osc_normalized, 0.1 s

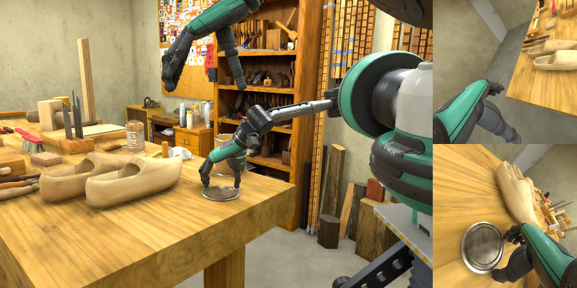R 401 -365 15, -1 -17 -98, 99 -11 1, 72, tips 15 3 124, 21 90 125, 4 90 125, -12 91 122, -27 92 108. L 430 -30 322, 0 0 -100, -100 0 0, 96, tips 15 12 123, 21 -106 124, 4 -106 125, -13 -107 122, -28 -104 102. Camera 412 525 355, 0 -97 -24, -100 0 0

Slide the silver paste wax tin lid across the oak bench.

[0.010, 0.094, 0.002, 0.000, 0.000, 0.000, -0.50, 0.000, 0.000, 0.000, 0.000, 0.000, 0.000, 0.000, 0.000, 0.000, 0.000, 0.000, 0.000, 0.000, 0.000, 0.000, 0.000, 0.000, 0.000, 0.000, 0.000, 0.000, -1.00, 0.000, 0.000, 0.000, 0.000, 0.000, 0.000, 0.000, 0.000, 0.000, 0.000, 0.000, 0.000, 0.000, 0.000, 0.000]
